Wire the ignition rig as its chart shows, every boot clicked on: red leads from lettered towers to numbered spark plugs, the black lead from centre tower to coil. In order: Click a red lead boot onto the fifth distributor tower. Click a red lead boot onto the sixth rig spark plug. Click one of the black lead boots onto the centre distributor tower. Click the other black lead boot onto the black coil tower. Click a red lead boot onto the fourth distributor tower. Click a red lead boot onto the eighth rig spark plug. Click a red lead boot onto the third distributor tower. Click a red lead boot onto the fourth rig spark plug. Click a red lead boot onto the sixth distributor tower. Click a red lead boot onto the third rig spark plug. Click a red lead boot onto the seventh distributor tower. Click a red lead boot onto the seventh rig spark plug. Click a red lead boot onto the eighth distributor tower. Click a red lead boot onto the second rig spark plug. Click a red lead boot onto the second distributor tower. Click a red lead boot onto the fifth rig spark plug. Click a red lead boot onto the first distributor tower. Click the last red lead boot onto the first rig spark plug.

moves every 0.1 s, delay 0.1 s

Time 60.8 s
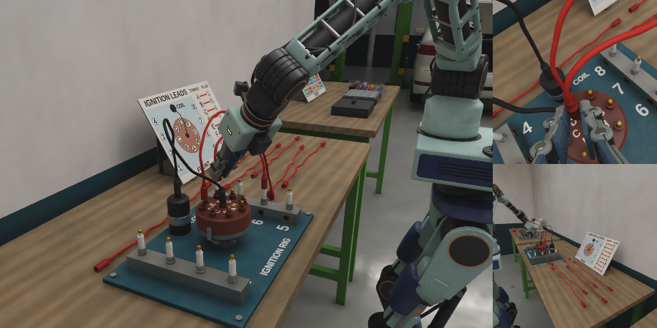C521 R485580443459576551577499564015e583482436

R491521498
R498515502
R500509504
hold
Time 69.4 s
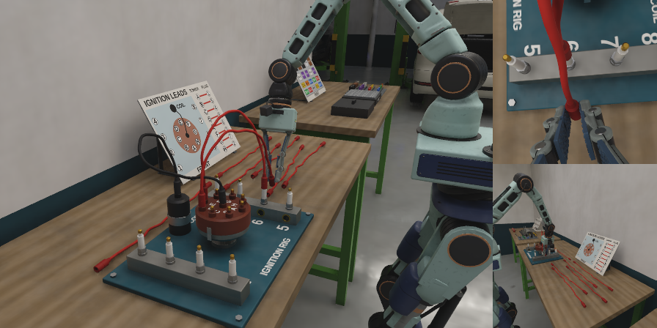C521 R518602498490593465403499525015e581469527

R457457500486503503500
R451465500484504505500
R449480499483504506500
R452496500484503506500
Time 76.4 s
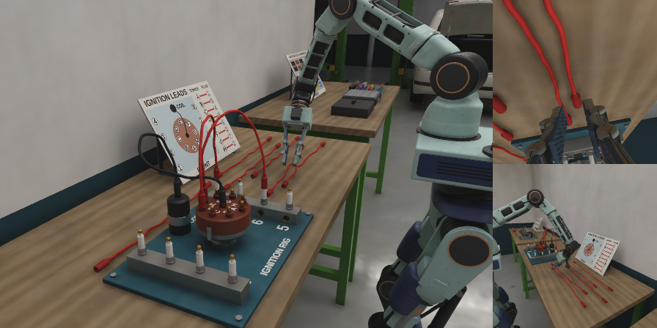C521 R537613549478572434595500468024e573492545

hold
hold
hold
R497502492501499500500
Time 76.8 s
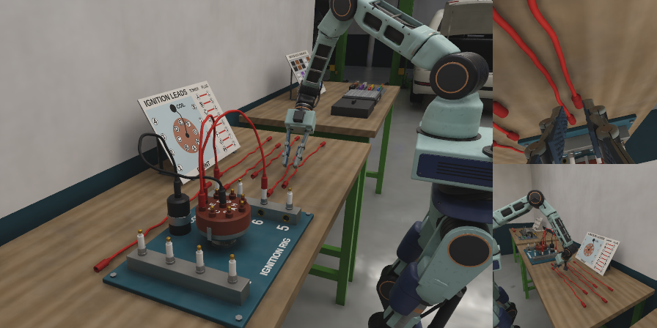C521 R537614549475570434593500464024e575493548

R494504483
R491507474501499500500
R491511471
R492516477501499500500
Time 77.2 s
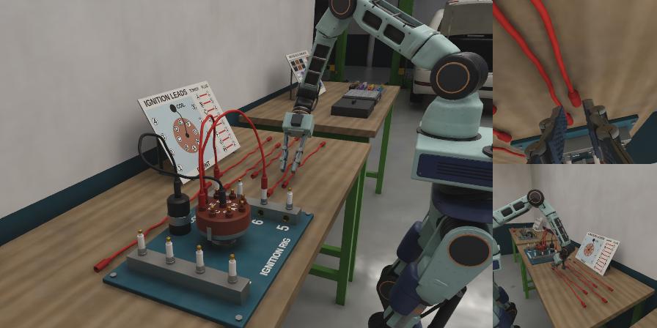C521 R535616540475571434594500465024e573492545

R495519486
R497515492
R499510495
hold
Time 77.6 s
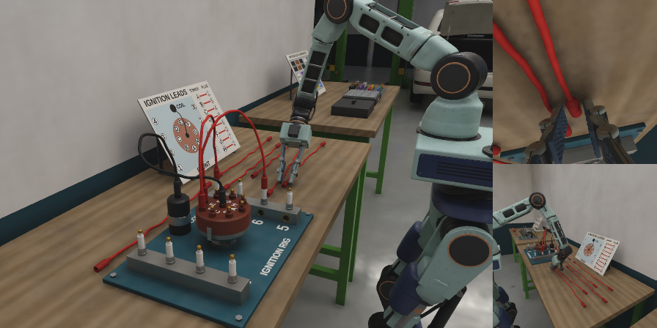C521 R532623534476572434594500466024e570495544

R500501500
R500500501500500499476
hold
hold
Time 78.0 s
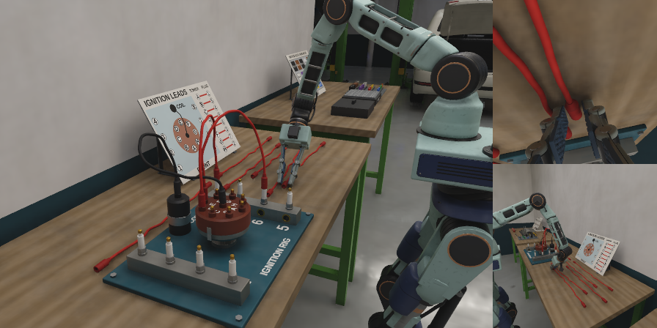C521 R532624534477572434594499466018e569496544

hold
hold
hold
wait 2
R500496500
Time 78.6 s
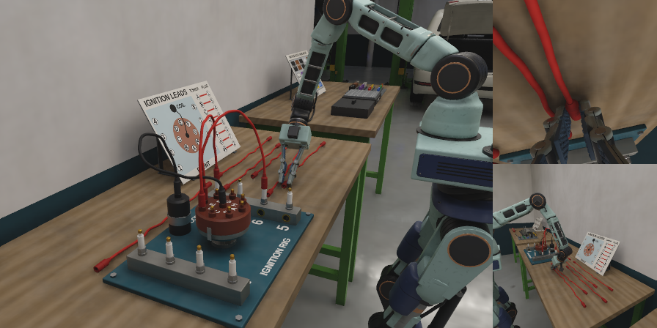C521 R532624534477572434594499466015e569496544

R500489499
R500478498501500500500
R499467494502498500500
R496456482506494498500
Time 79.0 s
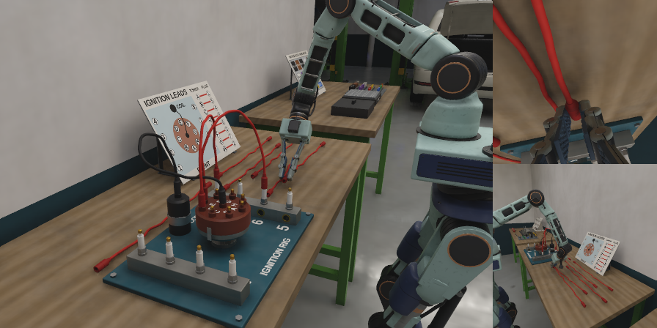C521 R532617534477573435594500466015e571491542

R494451470510490497500
R493451460513487496500
R494454456515486496500
R495458452517488497500
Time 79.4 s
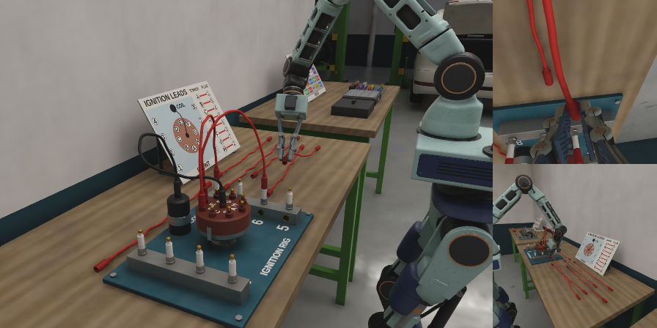C521 R530597520489583445598500481015e575472523

R498461448520489497500
R502468447523488498500
R503472447526485499500
R501475449528482501500
